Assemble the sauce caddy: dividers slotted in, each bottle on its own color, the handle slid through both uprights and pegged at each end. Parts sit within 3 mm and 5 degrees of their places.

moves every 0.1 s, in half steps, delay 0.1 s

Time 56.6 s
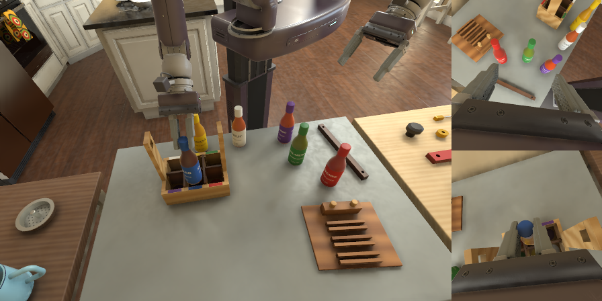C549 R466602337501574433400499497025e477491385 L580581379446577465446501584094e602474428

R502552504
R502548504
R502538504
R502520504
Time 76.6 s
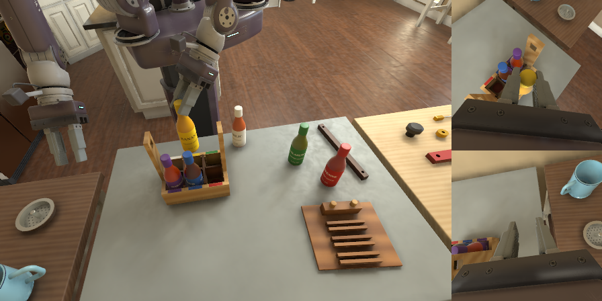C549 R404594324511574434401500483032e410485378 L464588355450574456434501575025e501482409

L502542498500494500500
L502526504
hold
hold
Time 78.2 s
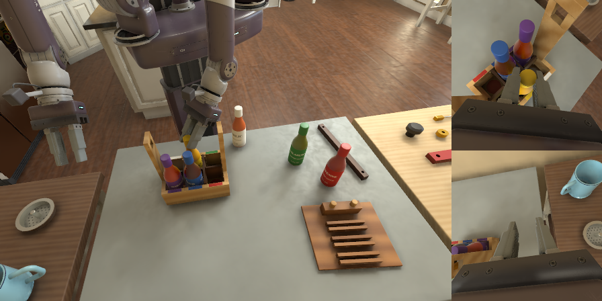C549 R404594324511574434401500483032e410485378 L464615352452574453431500572025e498506398

hold
hold
L502498502
hold
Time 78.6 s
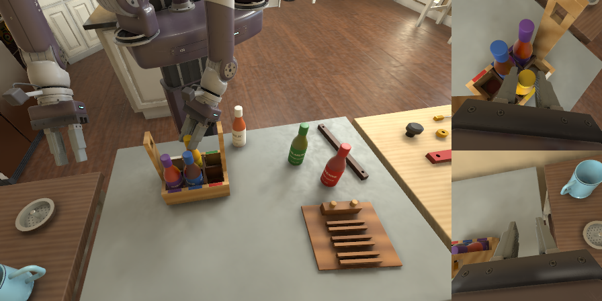C549 R404594324511574434401500483032e410485378 L464615352452574453431500572032e497506398

hold
hold
R524494488500490500500 L512482514
R552490473500480500524 L524464526
R579488463500472500500 L537446535
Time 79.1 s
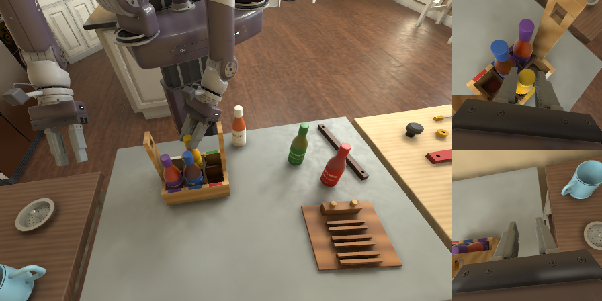C549 R404594323512574434402500482032e411485378 L464614353452574453431500572032e498504398

R597488460500466500500 L545432541
R609488464500462500500 L551424547
R616488472498462500500 L553424549
R616490482498462498500 L557440539
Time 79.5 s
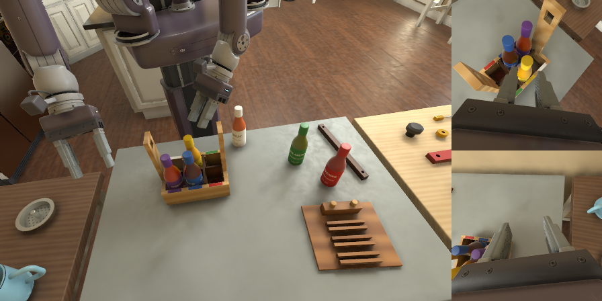C549 R425592314527575440409499458056e418484372 L474600362452574453431501572032e505491406

R618492488500464498500 L564456527502500498500
R618492496500464500500 L578484513502500494500
R620494506500464500500 L594510502504500494500
R618496516500466498500 L600532502504500494500
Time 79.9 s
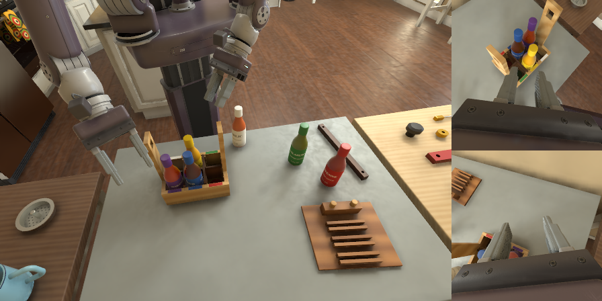C549 R449591311542575449423499436056e429484367 L487591368453575453431502572032e515481413

R618498524500466498500 L600544506
R617498532498466498500 L594552514502500498500
R613498540498466498500 L590556524
R609500546500468498500 L583558537
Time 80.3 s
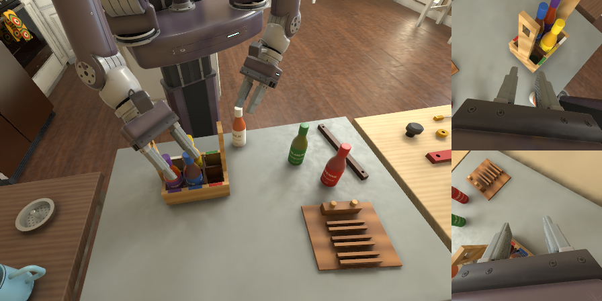C549 R474590314553575460441499419056e440484366 L508600369455577455431501572032e530488408

R607500552500468498500 L577560547500500500500
R603502560500468498500e528504506 L571558555500500502500e592558506
R599504564500470498500 L569556561498498504500e596558518
R595508568500470500500e554508507 L569550565496498502500e554536519
